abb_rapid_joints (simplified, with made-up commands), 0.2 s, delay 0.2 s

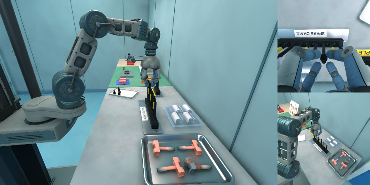R joints 18 -43 23 81 0 76 -17, 601 130 177, 0 0 -100, 74 67 0, 25, tips 0 -22 157, 22 0 157, 0 22 157, -22 0 157. Torso joints 535. Base. Camera 446 -592 435, 11 91 -40, 99 -12 0
MoveAbsJ [17.9,-43.2,23.3,80.8,0.1,75.8,-16.7], v10, fine, tool0;
g_MoveTo 24.9;
Set_thumb [0.0,-22.1,157.0];
Set_index [22.0,0.0,157.5];
Set_middle [0.0,21.8,157.2];
Set_ring [-21.8,0.0,157.0];
Set_torso [535.0];
Set_base [0.0,0.0,0.0];

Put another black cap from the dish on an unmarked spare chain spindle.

MoveAbsJ [15.5,-42.8,20.5,78.4,0.3,81.0,-15.0], v150, fine, tool0;
g_MoveTo 28.8;
Set_thumb [0.0,-24.1,157.0];
Set_index [24.0,0.0,157.5];
Set_middle [0.0,23.8,157.2];
Set_ring [-23.7,0.0,157.0];
